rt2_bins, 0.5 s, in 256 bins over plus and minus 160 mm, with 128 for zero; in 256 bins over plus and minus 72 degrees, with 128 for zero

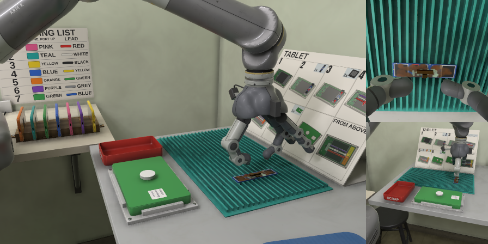R 632 -374 853, 5 -1 -100, 99 -16 5, 36, tips 0 -31 158, 30 125 157, 0 29 161, -30 125 157. Camera 146 -830 1152, 51 81 -31, 85 -53 0

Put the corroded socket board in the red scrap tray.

0 128 128 104 128 128 128 204 128 126 128 128 128 128 128 128 127 128 128 128
